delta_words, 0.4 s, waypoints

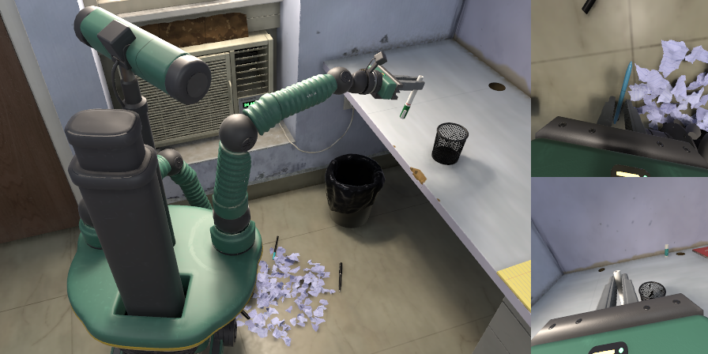R 420 723 1170, 91 25 33, 35 0 -94, 13. L -235 1603 1162, -1 98 -18, 100 0 -5, 21. Camera 1628, -1 68 74, 100 1 0

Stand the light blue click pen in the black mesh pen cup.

R right 0 close 13 L down 11 near 1 tipaway 0 close 21
